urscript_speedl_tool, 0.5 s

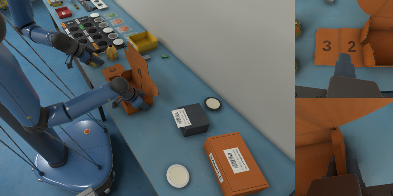R -15 752 574, 42 87 25, 50 0 -86, 13. L -241 657 781, 62 74 25, 37 0 -93, 0. Base. Camera 1578, 0 77 64, 100 0 0

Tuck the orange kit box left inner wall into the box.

speedl(in_tool([0.005, 0.011, -0.006, 0.36, 0.00, 0.21]), a=5) # right
rq_move(245) # right
speedl(in_tool([-0.133, -0.073, 0.095, 0.02, 0.10, -0.06]), a=5) # left
rq_move(255) # left
set_base([0.000, 0.000, 0.000])
